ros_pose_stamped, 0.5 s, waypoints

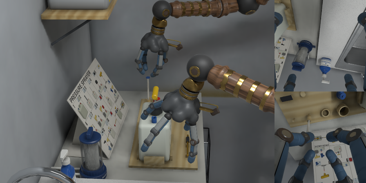R 750 58 237, 17 11 -98, 49 85 18, 44, tips 0 -31 179, 32 0 179, 0 32 179, -32 0 179. L 403 543 268, 36 5 -93, -91 23 -34, 195, tips 0 110 179, 110 0 179, 0 -110 179, -110 0 179. Base. Camera -191 1672 1084, 47 -76 -45, -86 -52 -3
right_pose: {position: {x: 0.7497, y: 0.0578, z: 0.2370}, orientation: {x: 0.263, y: 0.959, z: 0.076, w: 0.067}}
right_gripper: {position: 0.0438}
right_thumb: {thumb_x: 0.0000, thumb_y: -0.0315, thumb_z: 0.1789}
right_index: {index_x: 0.0319, index_y: -0.0003, index_z: 0.1786}
right_middle: {middle_x: 0.0002, middle_y: 0.0319, middle_z: 0.1787}
right_ring: {ring_x: -0.0316, ring_y: 0.0005, ring_z: 0.1786}
left_pose: {position: {x: 0.4031, y: 0.5429, z: 0.2678}, orientation: {x: -0.613, y: 0.768, z: -0.097, w: 0.159}}
left_gripper: {position: 0.1954}
left_thumb: {thumb_x: 0.0000, thumb_y: 0.1098, thumb_z: 0.1788}
left_index: {index_x: 0.1098, index_y: 0.0000, index_z: 0.1788}
left_middle: {middle_x: 0.0000, middle_y: -0.1098, middle_z: 0.1788}
left_ring: {ring_x: -0.1098, ring_y: 0.0000, ring_z: 0.1788}
base: {forward: 0.0000, left: 0.0000, turn_left: 0.000}

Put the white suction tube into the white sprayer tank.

right_pose: {position: {x: 0.7757, y: 0.0251, z: 0.2072}, orientation: {x: 0.284, y: 0.959, z: -0.001, w: 0.003}}
right_gripper: {position: 0.0436}
right_thumb: {thumb_x: 0.0000, thumb_y: -0.0312, thumb_z: 0.1785}
right_index: {index_x: 0.0324, index_y: 0.0000, index_z: 0.1787}
right_middle: {middle_x: 0.0002, middle_y: 0.0320, middle_z: 0.1786}
right_ring: {ring_x: -0.0317, ring_y: 0.0004, ring_z: 0.1785}
left_pose: {position: {x: 0.4028, y: 0.5431, z: 0.2678}, orientation: {x: -0.613, y: 0.768, z: -0.098, w: 0.159}}
left_index: {index_x: 0.1099, index_y: 0.0000, index_z: 0.1788}
left_ring: {ring_x: -0.1099, ring_y: 0.0000, ring_z: 0.1788}
